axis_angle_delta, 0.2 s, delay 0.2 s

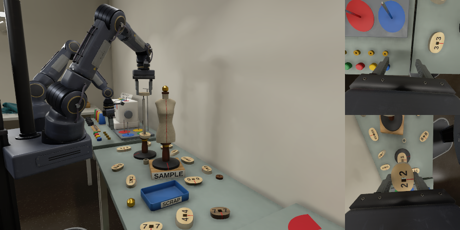R 484 -146 358, -1 0 -100, -89 46 1, 59. L 469 174 125, 5 -2 -100, -41 -91 0, 74. Base. Camera -250 -1009 429, 73 66 -17, 67 -75 0

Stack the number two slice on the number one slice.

right position: 0.0 -0.2 -3.5; rotation: 0.12 -0.95 -0.29 0.1; gripper: 5.7
left position: -0.7 -10.8 -3.1; rotation: -0.39 -0.89 0.23 12.5; gripper: 7.6
base: 0.0 0.0 0.0
